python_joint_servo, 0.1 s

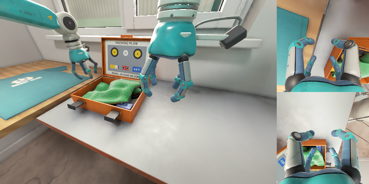R joints 96 37 -86 114 93 -76 -19, 357 -59 149, 0 0 -100, -42 91 0, 62, tips 0 -38 123, 38 0 123, 0 38 123, -38 0 123. L joints 80 41 -83 54 -83 69 -21, 623 264 76, 9 -10 -99, 66 -74 13, 61, tips 0 38 123, 37 0 123, 0 -37 123, -38 0 123. Torso joints 391. Base. Head 0 33. Camera 167 0 262, 84 0 -55, 0 -100 0
right.servo_j([1.677, 0.648, -1.503, 1.997, 1.627, -1.327, -0.330])
right.gripper.move(0.062)
right.move_thumb(0.000, -0.038, 0.123)
right.move_index(0.038, 0.000, 0.123)
right.move_middle(0.000, 0.038, 0.123)
right.move_ring(-0.038, 0.000, 0.123)
left.servo_j([1.392, 0.723, -1.440, 0.944, -1.446, 1.212, -0.365])
left.gripper.move(0.061)
left.move_thumb(0.000, 0.038, 0.123)
left.move_index(0.037, 0.000, 0.123)
left.move_middle(0.000, -0.037, 0.123)
left.move_ring(-0.038, 0.000, 0.123)
torso.move(0.391)
base.move(0.000, 0.000, 0.000)
head.move(0.001, 0.576)

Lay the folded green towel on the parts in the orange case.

left.servo_j([1.376, 0.720, -1.432, 0.938, -1.450, 1.191, -0.501])
left.gripper.move(0.062)
left.move_index(0.038, 0.000, 0.123)
head.move(0.003, 0.576)
